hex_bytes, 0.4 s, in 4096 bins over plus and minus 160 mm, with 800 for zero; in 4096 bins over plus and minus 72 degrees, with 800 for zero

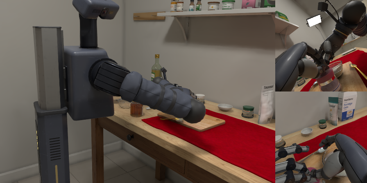R 256 374 1377, 25 70 67, 97 -14 -21, 69, tips 16 5 124, 24 89 125, 6 90 125, -10 40 66, -21 39 60. L 191 370 1406, 47 51 -72, -39 85 35, 2, tips 16 -45 122, 20 -61 125, 5 -61 125, -13 -110 121, -30 -107 101. Base. Camera 1230, 0 23 97, 100 -2 0

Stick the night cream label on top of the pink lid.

7F47FE8088008008004287F87F4803800800800800800800800800800800800800800800800800800800E5F7EE83280880080F7FB7FC80E7FE800800800800800800800800800
